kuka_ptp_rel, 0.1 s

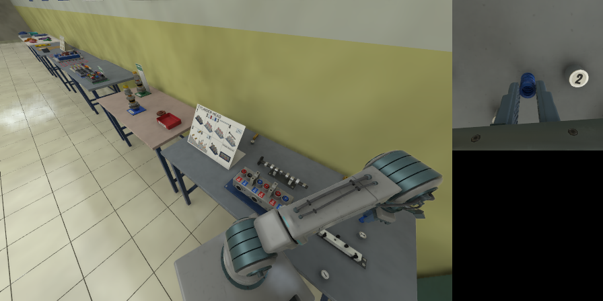R joints 103 56 1 77 0 47 -137, -81 -602 61, 0 0 -100, -57 82 0, 20. Torso joints 604. Base. Head -29 45. Camera -6 109 779, 62 -35 -70, -49 -87 0

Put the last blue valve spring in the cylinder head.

PTP_REL {A1 -1.08, A2 -3.19, A3 -0.09, A4 4.08, A5 0.14, A6 -1.02, A7 1.44}
GRIP(0.0)
